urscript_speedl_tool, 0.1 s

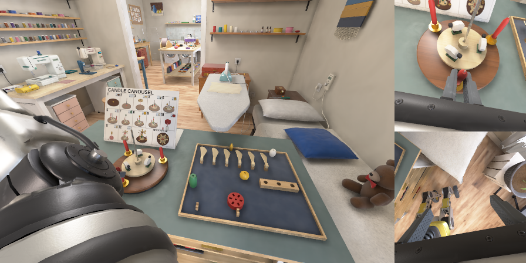R 405 83 -166, 0 100 0, 64 0 -77, 110. L -285 447 384, 20 71 68, 96 0 -29, 13. Base. Head 50 34. Camera 538, 0 56 83, 100 0 0

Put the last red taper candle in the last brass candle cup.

speedl(in_tool([0.000, 0.000, 0.000, 0.00, 0.00, 0.00]), a=5) # right
rq_move(0) # right
speedl(in_tool([-0.018, 0.000, 0.018, 0.00, 0.00, 0.00]), a=5) # left
rq_move(254) # left
set_base([0.000, 0.000, 0.00])
set_head([0.00, 0.00])
